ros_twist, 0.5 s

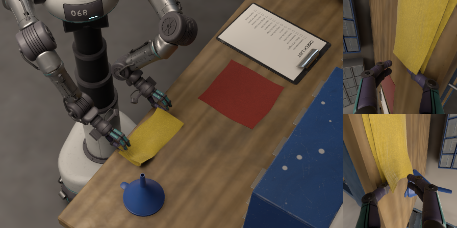R 450 53 926, 61 61 -50, 36 36 86, 23, tips 0 -17 97, 8 17 98, -8 17 98. L 334 195 926, 61 61 -51, -36 -36 -86, 24, tips 0 17 97, 8 -18 97, -8 -18 97. Camera 1336 5 2312, -57 12 -81, 19 98 1

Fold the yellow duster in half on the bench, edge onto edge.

right_twist: {linear: {x: -0.002, y: -0.057, z: 0.025}, angular: {x: 0.41, y: 0.36, z: -0.31}}
right_gripper: {position: 0.043}
right_thumb: {thumb_x: 0.000, thumb_y: 0.000, thumb_z: 0.000}
right_index: {index_x: 0.000, index_y: -0.002, index_z: 0.001}
right_middle: {middle_x: 0.000, middle_y: -0.002, middle_z: 0.000}
left_twist: {linear: {x: -0.035, y: 0.013, z: 0.036}, angular: {x: -0.14, y: 0.14, z: 0.00}}
left_gripper: {position: 0.043}
left_thumb: {thumb_x: 0.000, thumb_y: 0.000, thumb_z: 0.000}
left_index: {index_x: 0.000, index_y: 0.000, index_z: 0.000}
left_middle: {middle_x: 0.000, middle_y: 0.003, middle_z: 0.002}
